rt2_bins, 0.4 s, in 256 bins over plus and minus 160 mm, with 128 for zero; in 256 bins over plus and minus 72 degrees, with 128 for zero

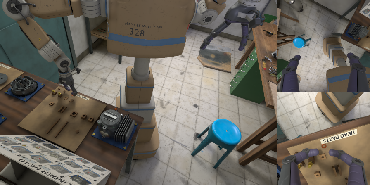R 165 -425 24, 0 0 -100, 72 69 0, 23, tips 0 -20 130, 0 20 130. L 345 220 485, 0 0 -100, 0 -100 0, 126, tips 0 75 146, 0 -74 147. Base. Camera 841 -165 790, -66 14 -74, 9 99 10

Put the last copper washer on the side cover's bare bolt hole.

0 129 129 115 128 128 127 208 128 128 128 128 128 128 128 128 128 128 128 128 0 128 128 128 128 128 128 128 128 128
